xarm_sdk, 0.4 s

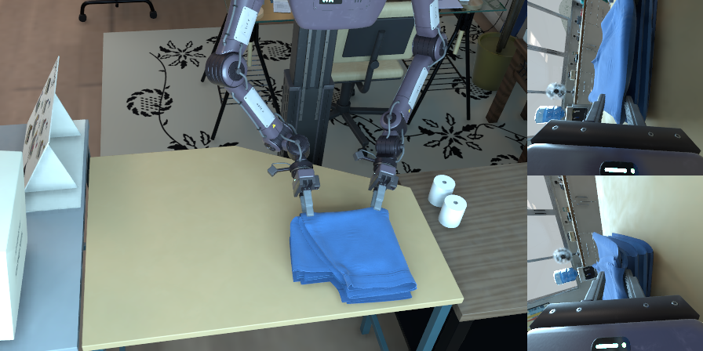R 500 -126 79, 91 0 -42, -42 0 -91, 36. L 499 74 79, 84 -38 -39, -42 0 -91, 36. Base. Camera 1635 -489 1363, -71 14 -69, 15 99 5
right.set_servo_cartesian([500.5, -125.6, 78.7, -115.1, -0.1, -89.8])
right.set_gripper_position(275)
left.set_servo_cartesian([499.4, 74.4, 79.2, -113.4, -9.3, -110.5])
left.set_gripper_position(275)
base.move(0.0, 0.0, 0.0)

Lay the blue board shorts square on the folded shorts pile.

right.set_servo_cartesian([499.5, -125.5, 80.8, -115.1, -0.1, -89.8])
left.set_servo_cartesian([498.9, 74.1, 80.7, -113.2, -9.2, -110.5])
